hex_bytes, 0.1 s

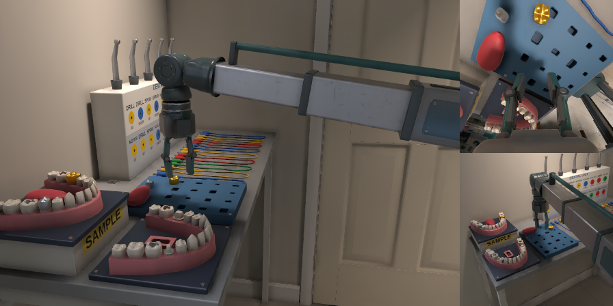R -120 298 834, 0 100 0, 91 0 43, 39. Base. Camera 1241, 0 30 96, 100 1 0

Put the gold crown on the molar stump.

8E37FB8578017FB86698D800800800
